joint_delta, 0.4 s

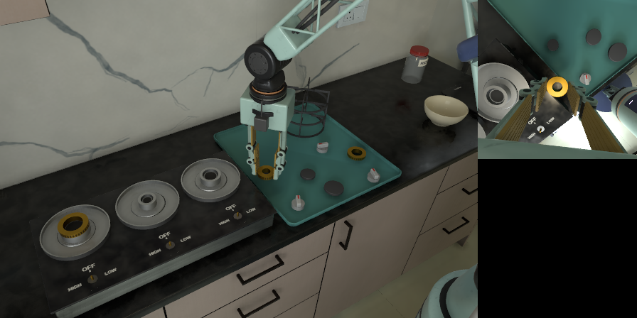R joints -23 20 118 -2 43 74, 595 233 985, 0 -2 -100, -77 -64 2, 49. Torso joints 21. Camera -103 714 1737, 66 -37 -65, -50 -87 -1

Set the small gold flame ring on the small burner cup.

R438531415515548550491
